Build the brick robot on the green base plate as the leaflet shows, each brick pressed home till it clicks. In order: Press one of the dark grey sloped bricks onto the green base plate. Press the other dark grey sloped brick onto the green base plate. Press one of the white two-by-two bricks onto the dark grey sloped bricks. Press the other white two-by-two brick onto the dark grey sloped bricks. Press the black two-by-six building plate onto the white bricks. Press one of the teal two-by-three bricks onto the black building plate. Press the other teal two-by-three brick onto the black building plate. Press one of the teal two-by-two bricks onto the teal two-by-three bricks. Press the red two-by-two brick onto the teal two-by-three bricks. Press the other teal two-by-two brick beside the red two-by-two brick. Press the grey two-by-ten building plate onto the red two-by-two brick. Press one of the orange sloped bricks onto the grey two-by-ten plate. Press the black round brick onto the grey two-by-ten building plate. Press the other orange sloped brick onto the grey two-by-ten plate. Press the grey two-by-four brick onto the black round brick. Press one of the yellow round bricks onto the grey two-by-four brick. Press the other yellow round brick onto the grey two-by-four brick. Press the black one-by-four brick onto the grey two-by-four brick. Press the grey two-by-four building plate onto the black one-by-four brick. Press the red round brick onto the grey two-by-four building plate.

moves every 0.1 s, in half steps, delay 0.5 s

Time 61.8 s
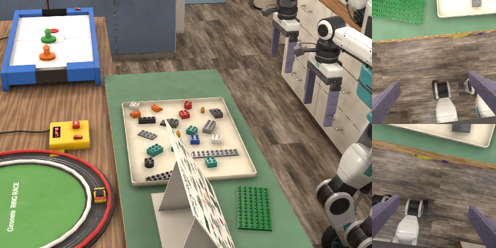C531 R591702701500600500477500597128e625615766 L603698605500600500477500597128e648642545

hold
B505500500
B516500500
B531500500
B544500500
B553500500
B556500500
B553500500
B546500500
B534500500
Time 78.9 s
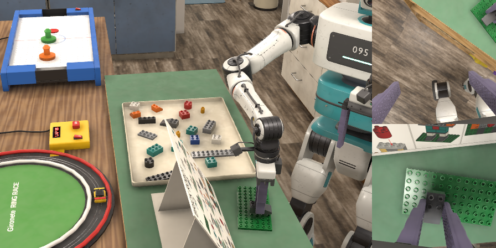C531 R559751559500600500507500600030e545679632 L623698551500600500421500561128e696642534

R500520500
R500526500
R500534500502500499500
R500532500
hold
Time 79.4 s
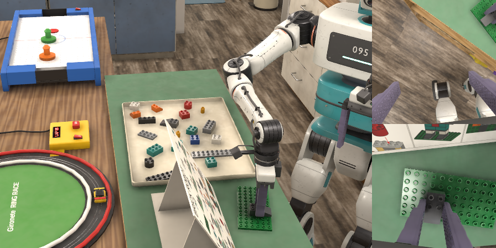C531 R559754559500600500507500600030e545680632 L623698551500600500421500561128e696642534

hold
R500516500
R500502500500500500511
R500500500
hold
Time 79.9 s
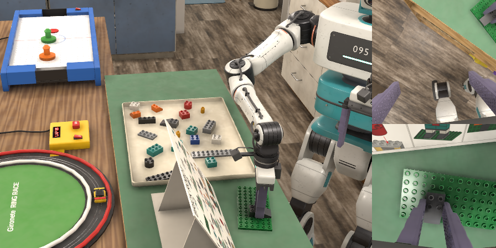C531 R559755559500600500507500600030e546681632 L624698551500600500421500561128e696642534

hold
R500494500
R500472500e492480502
R495450508500502500500e483470507
R480452537500504500500
R464464568499504498505
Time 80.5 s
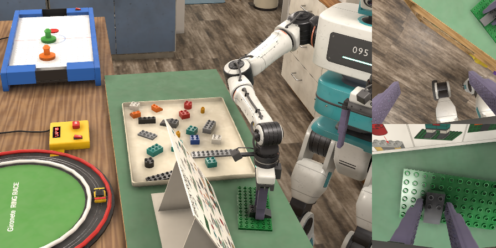C531 R559755559500600500507500600041e546681632 L623698551500600500421500561128e696642534

R451478587499504498500
R448490593502506499500
R449496595502506499500e456494591
R451500594502504499500e463490594
R449500595502504499500
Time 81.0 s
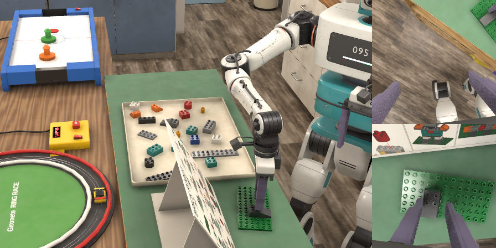C531 R558747562499600500508500600041e541677635 L623698551500600500421500561128e696642534

R449502595503506501500
R449500595503506501500
R448500593502506499500
R450500592
R450500592502504499500
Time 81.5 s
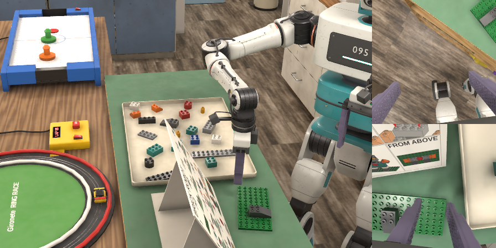C531 R544744587500600499513501599046e528675661 L623698551500600500421500561128e696642534

R448498593502506499500
R448498593500506500500
R450500592502506499500
R450500592503504501500
R448498593501504502500
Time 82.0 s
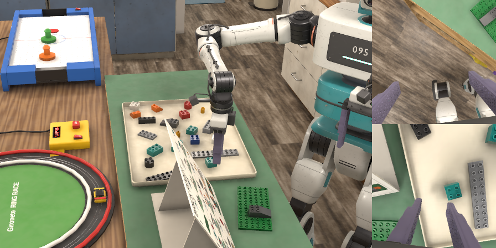C531 R530744613500600499517501598046e524673688 L623698551500600500421500561128e696642534

R448498593500506500500
R448498593500506500500
R450500592502506499500
R449500591
R450500588501504502500
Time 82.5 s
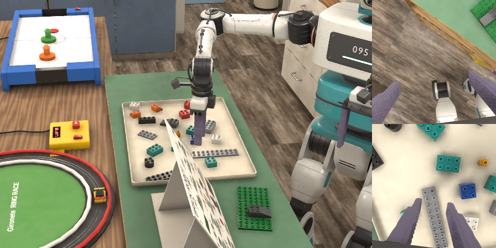C531 R516743638500600500522500598046e529667712 L623698551500600500421500561128e696642534

R456502579501506502500
R463508571500506500500e517494525
R468514556500506500500
R474518543
R486524524501504502500
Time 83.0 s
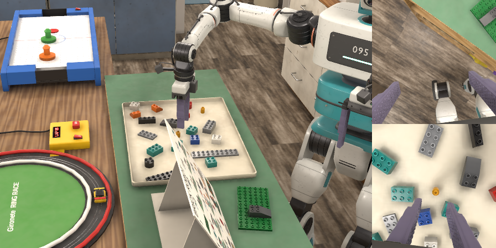C531 R502743664500600500527500596046e538660728 L623698551500600500421500561128e696642534

R496524509
R500514500
hold
R500500500
hold
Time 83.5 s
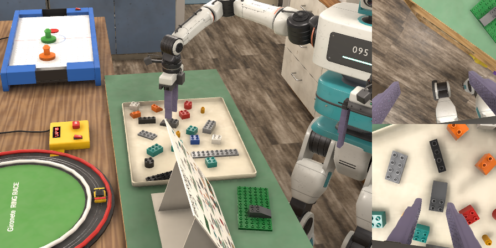C531 R493746682500600499531500595046e543657734 L623698551500600500421500561128e696642534

R500502500
R500516500502500499500
R500530500
R500530500
R502520499
R500510500
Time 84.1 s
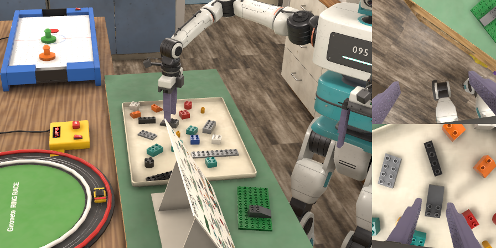C531 R492749683499600500533500595046e542657734 L623698551500600500421500561128e696642534

R501506502
hold
hold
R500500500500500500460
R500500500500500500460
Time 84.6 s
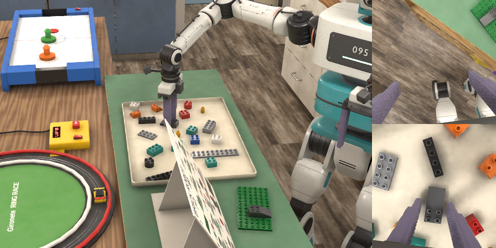C531 R492755683500600500533500595046e541658732 L623698551500600500421500561128e696642534

R500500500500500500460
hold
R500500500500500500460
R500500500500500500490
R500500500500500500490
R500500500500500500490
hold
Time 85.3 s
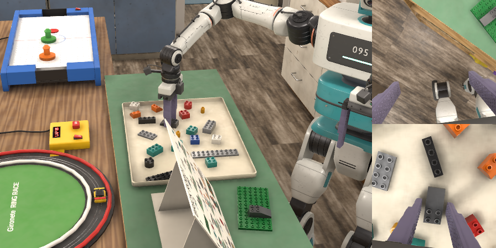C531 R492756683500600500533500595034e541658732 L623698551500600500421500561128e696642534

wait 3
R500472500
R501448497500496500500
R507448489499484498500
R514464476499470498500
R520478467500464500500
R523488461500464500500
R524494458500464500500
R526496457500464500500
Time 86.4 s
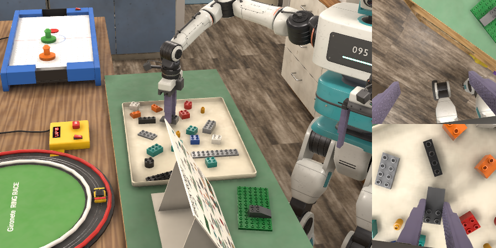C531 R492750683500600500531500595030e542657733 L623698551500600500421500561128e696642534

R527498459500464500500
R527500459500464500500
R526502457499464498500
R526500457499464498500
R527500459500464500500
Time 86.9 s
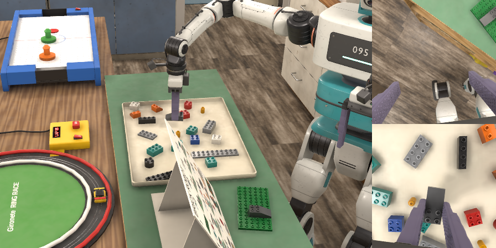C531 R498744674500600500500500600030e541658732 L623698551500600500421500561128e696642534

R527502459500464500500
R527502459500464500500
R527500459500464500500
R527500459500464500500
R526500457500464500500
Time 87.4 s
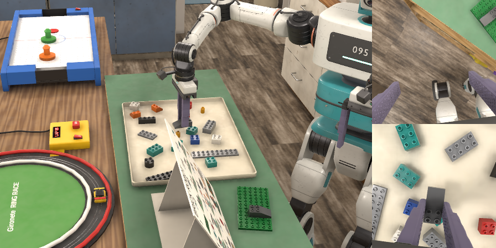C531 R505744662500600500466500594030e538660728 L623698551500600500421500561128e696642534

R526502457500464500500
R527502459500464500500
R527500459500464500500e485506471
R527500459500464500500e485504467
R527500459500464500500
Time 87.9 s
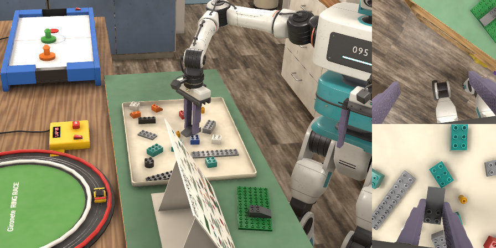C531 R512744651500600500436500577030e534663721 L623698551500600500421500561128e696642534

R527502459500464500500
R526500457500464500500
R527500459500464500500
R527500459499464498500
R527500459497464499500
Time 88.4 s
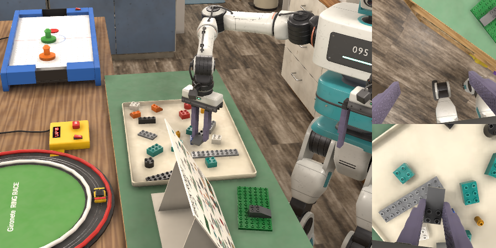C531 R519744639500600500413500550030e529666713 L623698551500600500421500561128e696642534

R527500459498464501500
R527500459500464500500
R527500459500464500500
R527502459500464500500
R527502459500464500500
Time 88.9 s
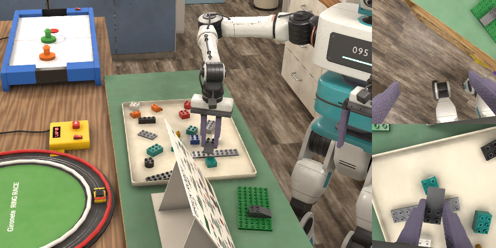C531 R527744628500600500402500517030e526669702 L623698551500600500421500561128e696642534

R527500459500464500500
R525500460500464500500
R527500459500464500500
R527500459498464501500
R527500459498464501500e503496454
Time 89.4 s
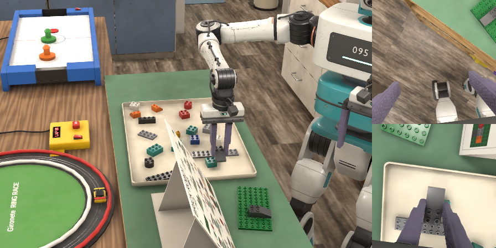C531 R534744616500600500402500482030e524672690 L623698551500600500421500561128e696642534

R527502459500464500500
R526500457500464500500
R527500459499464498500
R527500459497464499500
R528502458498464501500
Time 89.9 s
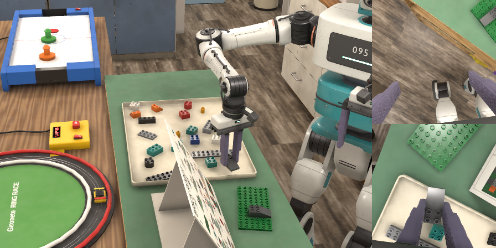C531 R541745605500600500414500450030e524674678 L623698551500600500421500561128e696642534

R528502458500464500500
R527502459500464500500
R527502459498464501500
R527504459498464501500
R525508460500464500500
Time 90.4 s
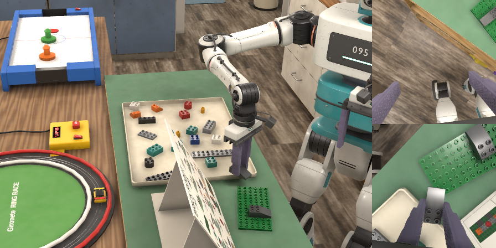C531 R548745593500600500436500423030e526674665 L623698551500600500421500561128e696642534

R524514462500464500500
R522518466498466501500
R514522480498474501500
R505524492498484501500
R500516500
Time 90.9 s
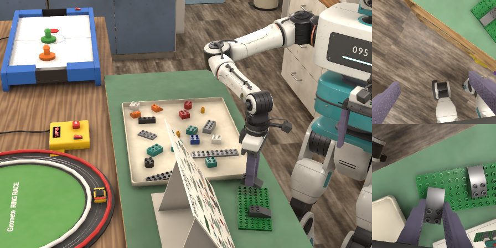C531 R556746582500600500466500406030e531675652 L623698551500600500421500561128e696642534

hold
hold
R500500500502500499500
hold
hold
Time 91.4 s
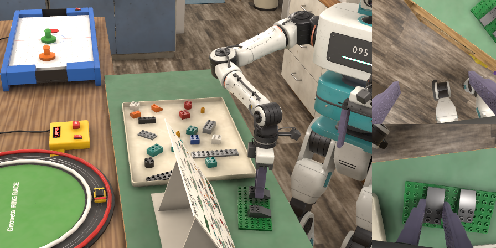C531 R560751575499600500493500400030e535677645 L623698551500600500421500561128e696642534

R500506500
R500514500
R500512500
R501506497
R501504497
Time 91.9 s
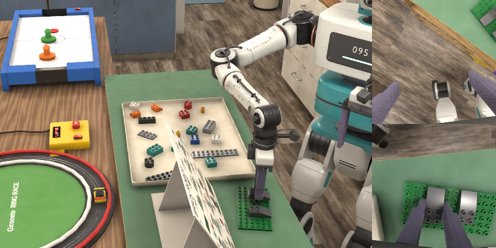C531 R560751575500600500493500400030e535678645 L623698551500600500421500561128e696642534

R500506500
R500512500
R500520500
R500530500
R498536501e503510501
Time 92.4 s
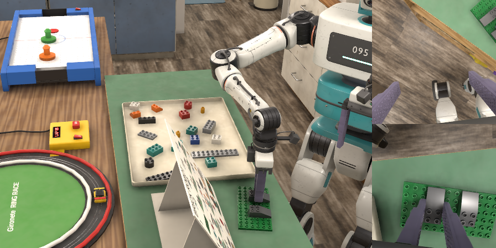C531 R560754575500600500493500400030e535679645 L623698551500600500421500561128e696642534

R499532503e501506502
hold
hold
hold
R500516500
